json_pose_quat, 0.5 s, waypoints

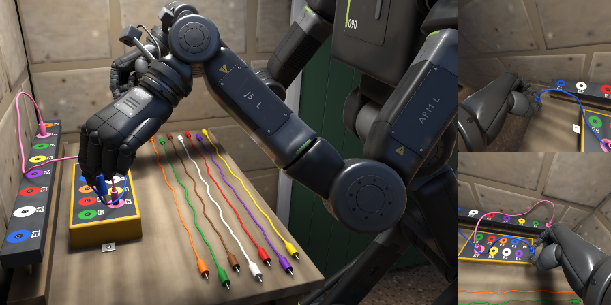R 520 -156 194, 10 36 -93, 98 -17 4, 2, tips 15 36 123, 16 61 125, 7 44 64, -10 42 57, -22 42 52. L 545 197 197, 30 -14 -94, -68 -72 -11, 3, tips 16 -34 124, 16 -59 126, 6 -45 65, -10 -42 57, -22 -41 52. Base. Camera 465 724 460, -18 -90 -41, -98 19 2
{"right": {"position": [0.520, -0.156, 0.194], "rotation": [0.106, -0.748, -0.636, -0.159], "gripper": 0.002, "thumb": [0.015, 0.036, 0.123], "index": [0.016, 0.061, 0.125], "middle": [0.007, 0.044, 0.064], "ring": [-0.010, 0.042, 0.057], "little": [-0.022, 0.042, 0.052]}, "left": {"position": [0.545, 0.197, 0.197], "rotation": [0.006, 0.912, -0.373, 0.169], "gripper": 0.003, "thumb": [0.016, -0.034, 0.124], "index": [0.016, -0.059, 0.126], "middle": [0.006, -0.045, 0.065], "ring": [-0.010, -0.042, 0.057], "little": [-0.022, -0.041, 0.052]}, "base": [0.000, 0.000, 0.000]}

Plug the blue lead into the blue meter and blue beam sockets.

{"right": {"position": [0.610, -0.094, 0.127], "rotation": [0.192, -0.743, -0.593, -0.244], "gripper": 0.000, "thumb": [0.016, 0.044, 0.121], "index": [0.017, 0.051, 0.122], "middle": [0.007, 0.045, 0.063], "ring": [-0.010, 0.043, 0.057], "little": [-0.021, 0.041, 0.051]}, "left": {"position": [0.662, 0.187, 0.175], "rotation": [0.087, 0.910, -0.273, 0.299], "gripper": 0.000, "thumb": [0.017, -0.046, 0.120], "index": [0.017, -0.046, 0.122], "middle": [0.006, -0.045, 0.064], "ring": [-0.010, -0.043, 0.057], "little": [-0.021, -0.042, 0.051]}}
